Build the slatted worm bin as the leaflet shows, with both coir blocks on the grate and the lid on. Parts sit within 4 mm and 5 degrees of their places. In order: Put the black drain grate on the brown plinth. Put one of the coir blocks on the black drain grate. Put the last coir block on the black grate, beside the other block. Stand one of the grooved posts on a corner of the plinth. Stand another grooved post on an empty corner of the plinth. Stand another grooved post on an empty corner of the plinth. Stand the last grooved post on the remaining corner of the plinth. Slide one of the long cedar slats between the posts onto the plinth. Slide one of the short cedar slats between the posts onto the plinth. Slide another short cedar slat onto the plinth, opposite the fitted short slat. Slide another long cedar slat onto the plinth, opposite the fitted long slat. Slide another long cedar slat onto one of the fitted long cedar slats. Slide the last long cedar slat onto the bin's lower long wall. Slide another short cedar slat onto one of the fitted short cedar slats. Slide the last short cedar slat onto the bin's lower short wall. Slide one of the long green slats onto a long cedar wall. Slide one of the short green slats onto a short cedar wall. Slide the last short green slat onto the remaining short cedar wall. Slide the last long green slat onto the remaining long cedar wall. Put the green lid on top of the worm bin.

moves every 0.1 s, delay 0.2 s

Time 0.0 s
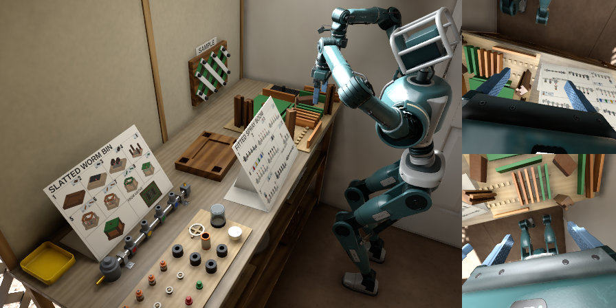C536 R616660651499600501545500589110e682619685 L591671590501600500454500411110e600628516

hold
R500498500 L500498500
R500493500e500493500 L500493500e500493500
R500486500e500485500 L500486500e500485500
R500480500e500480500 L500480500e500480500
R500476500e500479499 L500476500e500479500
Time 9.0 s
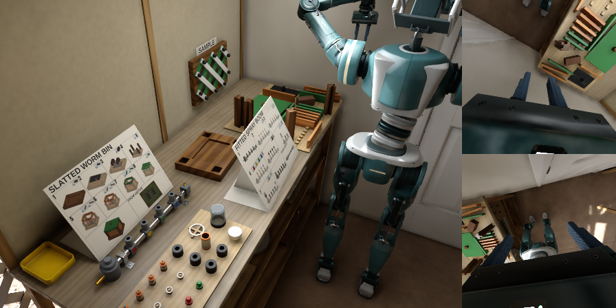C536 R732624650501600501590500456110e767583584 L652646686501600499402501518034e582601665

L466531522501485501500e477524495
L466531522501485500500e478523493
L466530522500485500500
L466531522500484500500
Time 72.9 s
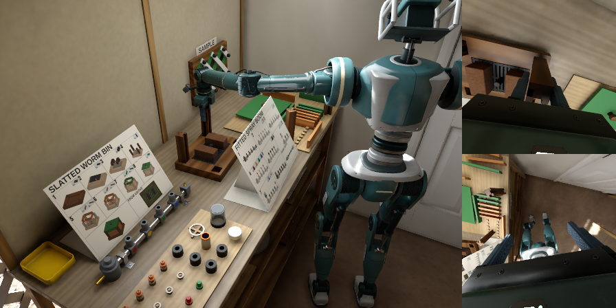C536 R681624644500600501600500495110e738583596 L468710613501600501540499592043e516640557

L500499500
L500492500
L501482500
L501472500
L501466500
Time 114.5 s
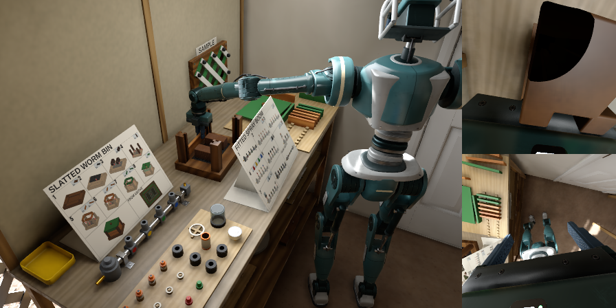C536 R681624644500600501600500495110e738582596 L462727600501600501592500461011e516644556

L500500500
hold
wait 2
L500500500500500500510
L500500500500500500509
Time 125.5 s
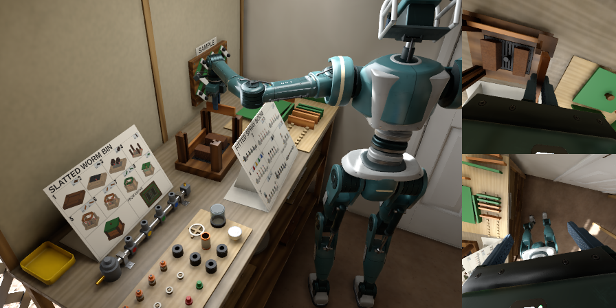C536 R681624644500600501600500495110e738582596 L482694607501600500540499592011e518643542

L500524500
L500531500e500503501
L500536500e500505502
L500538500
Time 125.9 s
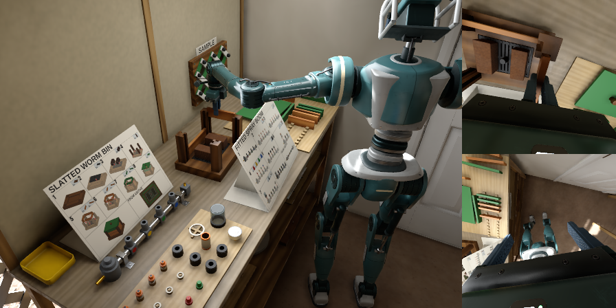C536 R681624644500600501600500495110e738582596 L482702607501600500540499592011e518643542

L500537500
L500532500
L500524500
L500516500
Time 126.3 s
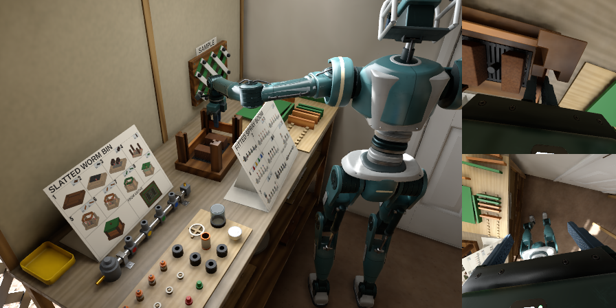C536 R681624644500600501600500495110e738583596 L482718607501600500539499592011e517644544

L500510500
L500506500
L500503500
L500501500
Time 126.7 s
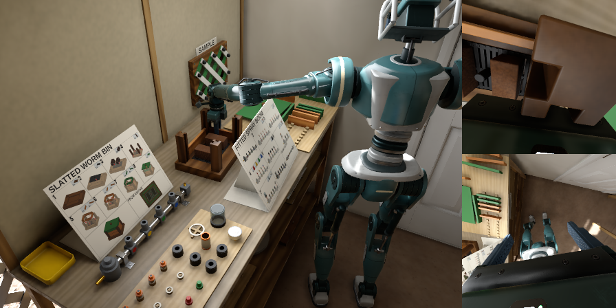C536 R681624644500600501600500495110e738583596 L482726607501600500539499592011e517644547

hold
hold
L500501500500500500510
L500501500500500500509
hold
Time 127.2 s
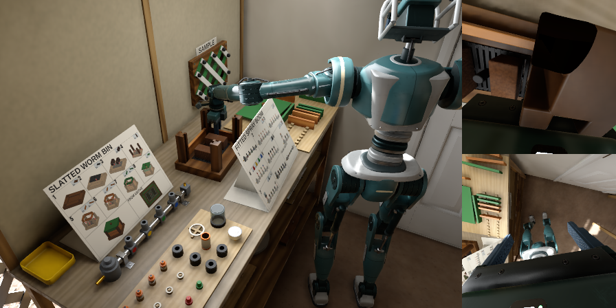C536 R681624644500600501600500495110e738583596 L482727607501600500539499592011e517644547

hold
L500494500
L500484500e502503492
L502478500
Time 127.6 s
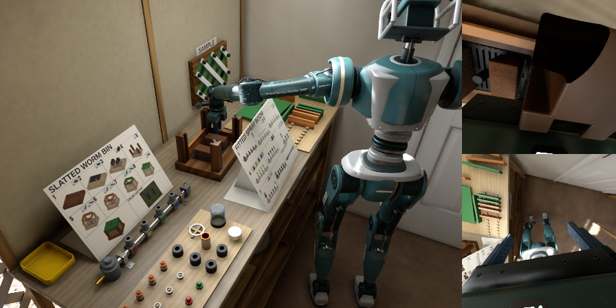C536 R681624644500600501600500495110e738583596 L482727607501600500539499592020e517644547

L505478501
L513481505
L524486510500501500500
L534491514
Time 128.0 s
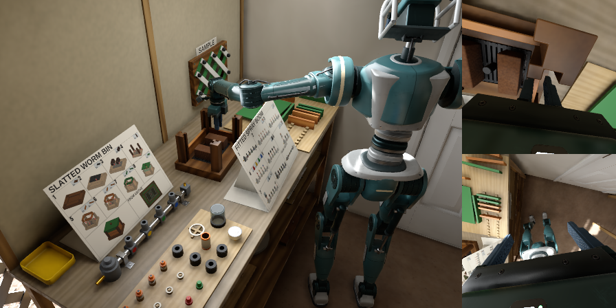C536 R681624644500600501600500495110e738582596 L483718608501600501539499592020e518644544

L542495516500501500500e500501500
L547497518e499502505
L547498519500501499500e498499509
L547500519500502499500e497497514
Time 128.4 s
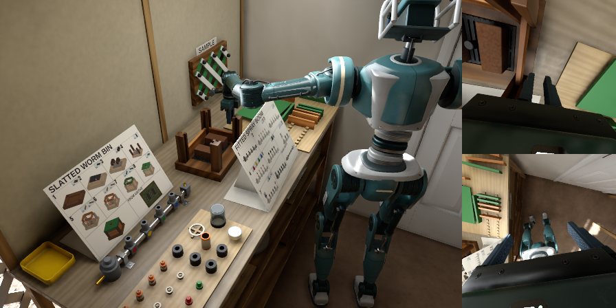C536 R681624644500600501600500494110e738582596 L499714614500600500541500591020e518644543

L547502518e497497517
L548501518500501500500e497498520
L548501518500501500500e498499524
L548501518500502499500
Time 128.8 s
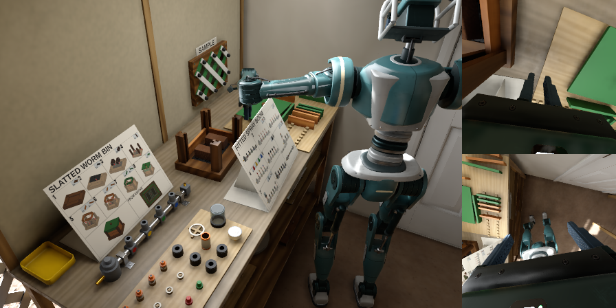C536 R681624644500600501600500495110e738583596 L520714622501600500542500591020e517643548

L547501519
L547502518500501500500
L547501519500501500500
L547501518
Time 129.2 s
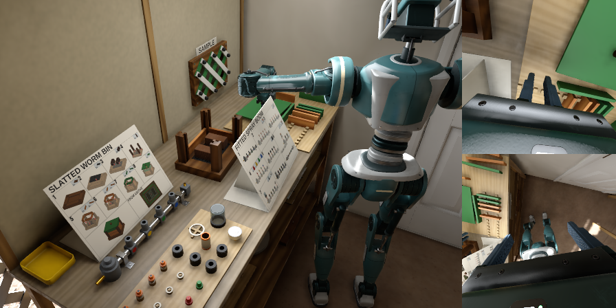C536 R681624644500600501600500495110e738582596 L541715630501600500544500590020e516642560

L547501518500502499500
L548501519
L547501519500501500500e514496546
L544503517500501500500e516496543
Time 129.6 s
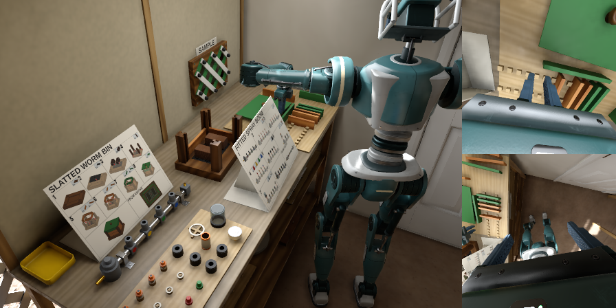C536 R681624644500600501600500495110e738582596 L562716638501600499546500589020e518640578

L537505514e517498535
L526508510500501500500e514500526
L514509505e508501514
L506509502e504503506
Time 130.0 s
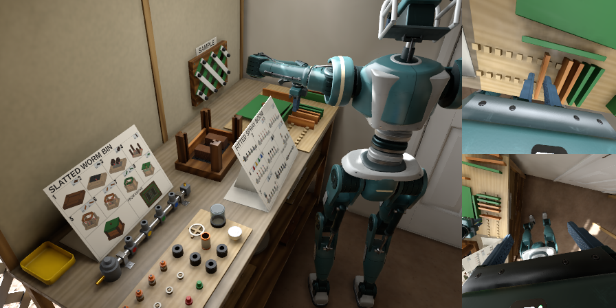C536 R681624644500600501600500494110e738582596 L579717645500600499547501588020e525639597

L502510501e502502504
L500510501
L500509500
L500507500
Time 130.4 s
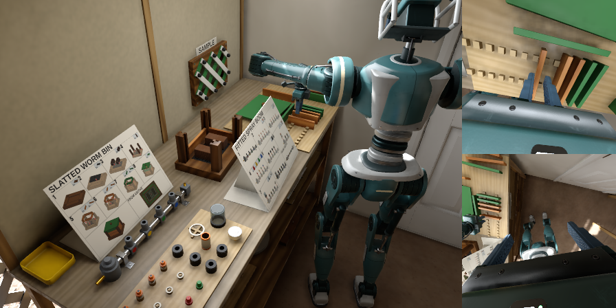C536 R681624644500600501600500495110e738582596 L582722646501600499548500588020e528640602

L500504500
hold
hold
L499500500
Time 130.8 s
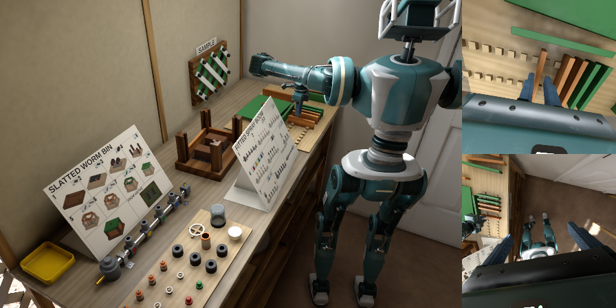C536 R681624644500600501600500495110e738582596 L582724646501600499548500588020e528641602

hold
hold
L500504500
L500509500
L500514500
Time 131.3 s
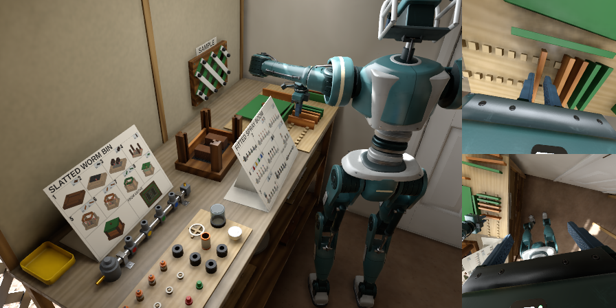C536 R681624644500600501600500495110e738582596 L582724646501600499548500588020e528641602

L500517500
L500517500
L500514500
L500510500
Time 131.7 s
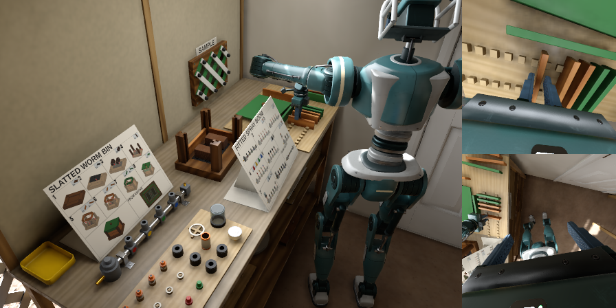C536 R681624644500600501600500495110e738582596 L582731646501600499548501588020e529643604

L500506500
hold
L500501500
L500500500501500500480
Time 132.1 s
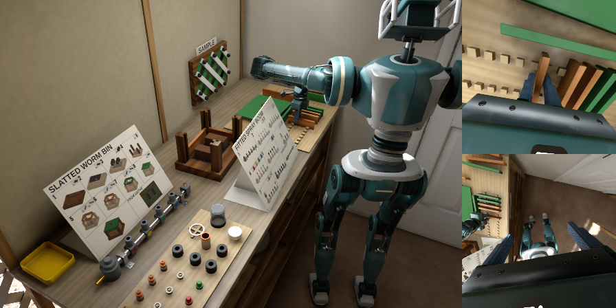C536 R681624644500600501600500495110e738582596 L582735646501600499548500588020e530645605

L500500500
hold
hold
hold
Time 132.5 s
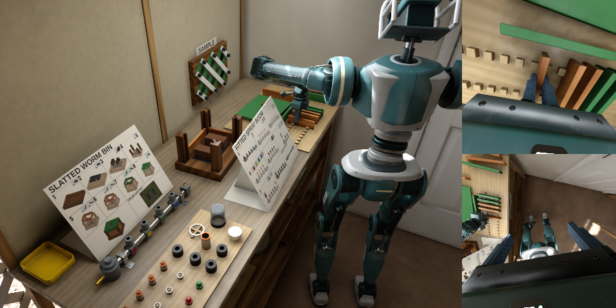C536 R681624644500600501600500495110e738582596 L582735646501600500548500588012e530645604

hold
L500490500
L499480500
L495472499
L488468498
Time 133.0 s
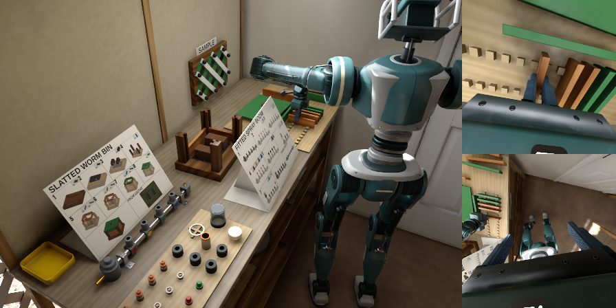C536 R681624644500600501600500495110e738582596 L582732647501600500548500588011e529644604

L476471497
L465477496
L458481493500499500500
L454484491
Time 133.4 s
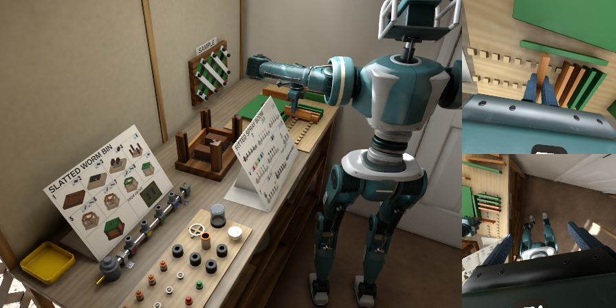C536 R681624644500600501600500495110e738582596 L574719645501600500548499588011e525641596

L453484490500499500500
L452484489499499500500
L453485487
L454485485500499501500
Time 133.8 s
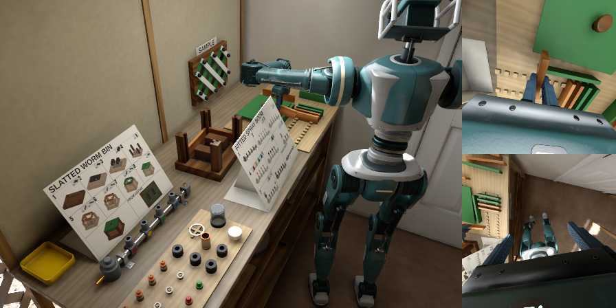C536 R681624644500600501600500495110e738582596 L554712641501600501546499589012e518640579

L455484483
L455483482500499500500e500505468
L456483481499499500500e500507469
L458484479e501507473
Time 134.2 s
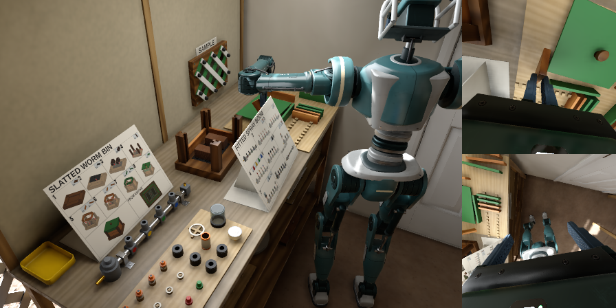C536 R681624644500600501600500495110e738582596 L534705634501600501546499589011e516641563

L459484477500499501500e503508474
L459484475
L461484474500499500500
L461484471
